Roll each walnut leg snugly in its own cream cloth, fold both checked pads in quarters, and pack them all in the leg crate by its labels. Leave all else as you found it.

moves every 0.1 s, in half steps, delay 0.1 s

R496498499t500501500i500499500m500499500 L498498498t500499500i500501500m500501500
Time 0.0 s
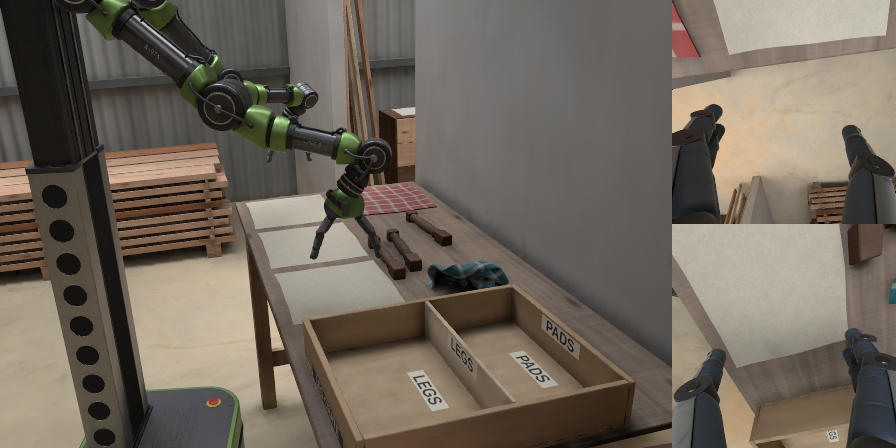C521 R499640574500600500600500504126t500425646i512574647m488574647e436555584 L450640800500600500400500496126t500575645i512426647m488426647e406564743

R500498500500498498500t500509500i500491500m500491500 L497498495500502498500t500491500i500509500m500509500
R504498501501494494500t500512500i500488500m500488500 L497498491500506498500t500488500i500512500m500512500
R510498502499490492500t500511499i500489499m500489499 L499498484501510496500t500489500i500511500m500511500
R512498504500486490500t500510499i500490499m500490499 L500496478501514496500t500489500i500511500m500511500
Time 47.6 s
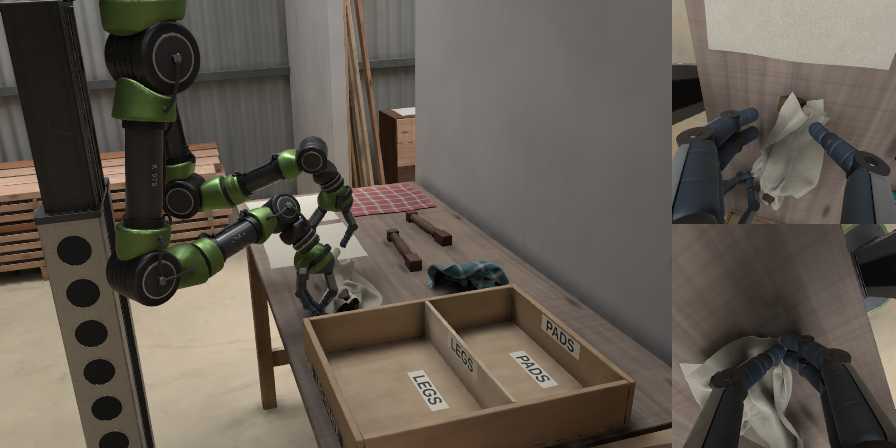C521 R482667560501600500402501517000t500492646i512505647m488505647e408615497 L489650614484599496595517526055t500536645i512464646m488465647e399617619

Rt500510496i500495497m500495497
R498502499t500510496i500494497
R496502498
hold
R496504498
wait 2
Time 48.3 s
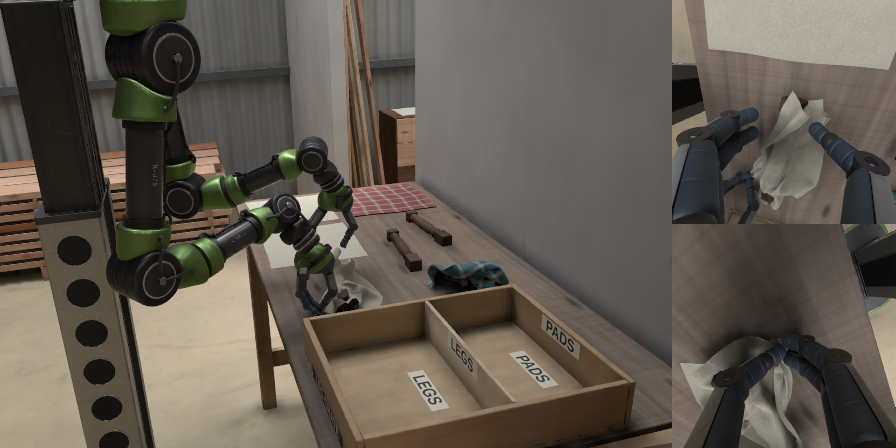C521 R482667560501600500402501517000t500494646i512506647m488506647e408615497 L489650614484599496595517526055t500536645i512464646m488465647e399617619

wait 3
R496502498
hold
hold
R497496501
R497494501499498502500
R497486501500494500500
R500478500500492500500
R503472499500490500500
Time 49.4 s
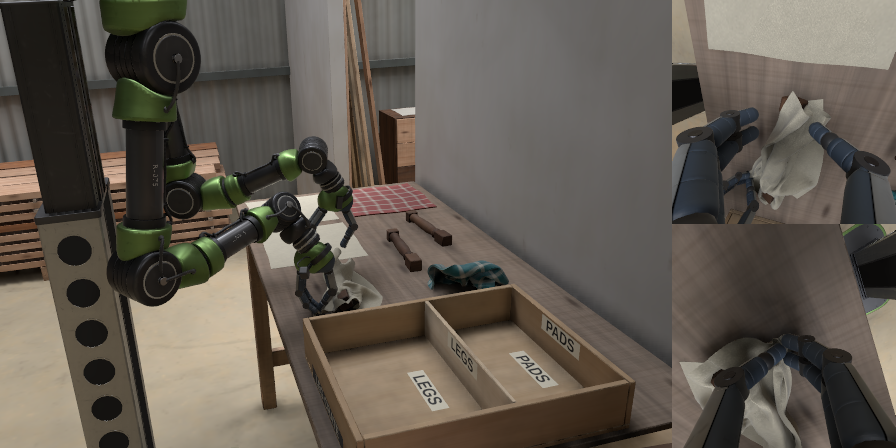C521 R482667560501600499401501516000t500494646i512506647m488506647e408615497 L489650614484599496595517526055t500536645i512464646m488465647e399617619

R504468500500490500500
R506466500500490500500
R506466500500490500500
R508468501500488500500
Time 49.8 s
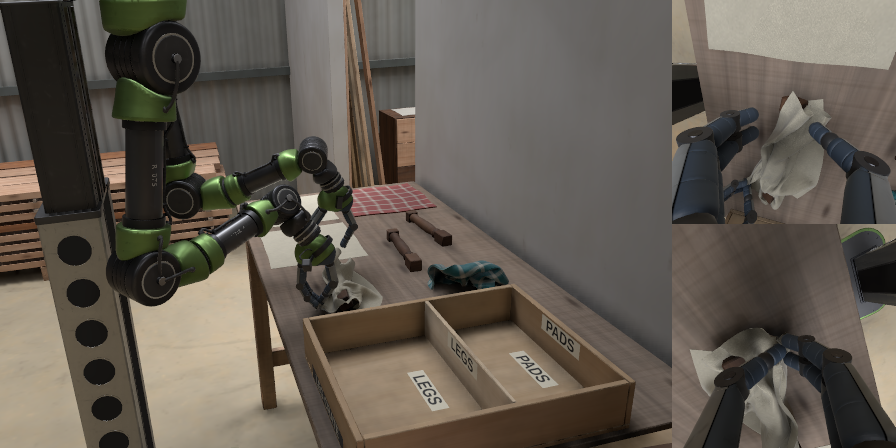C521 R483662560501600500401501510000t500494646i512506647m488506647e408615498 L489650614484599496595517526055t500536645i512464646m488465647e399617619

R511468500500488500500
R513470501500490500500
R514470502500490500500
R516470502500490500500
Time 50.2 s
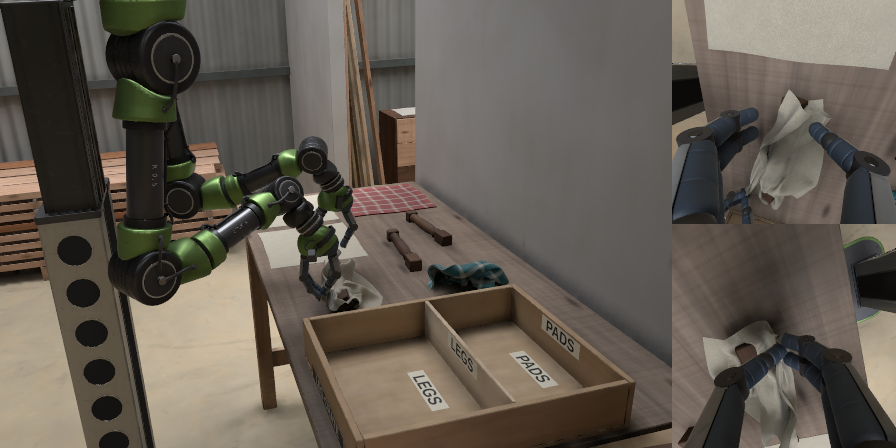C521 R484656560501600500400501504000t500494646i512506647m488506647e408615499 L489650614484599496595517526055t500536645i512464646m488465647e399617619

R519470501500490500500
R521472502500490500500
R519476501500492500500
R515482500500494500500
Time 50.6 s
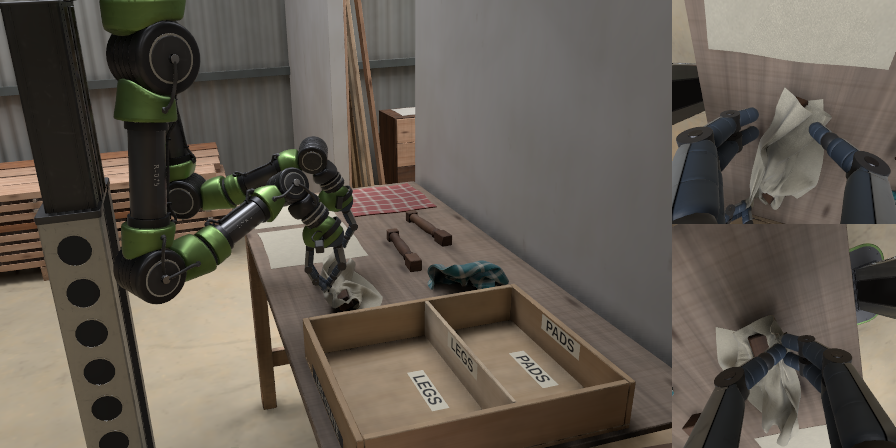C521 R488652561500600500400500498000t500494646i512506647m488506647e410615502 L489650614484599496595517526055t500536645i512464646m488465647e399617619

R511486500
R506492500500496500500
hold
hold
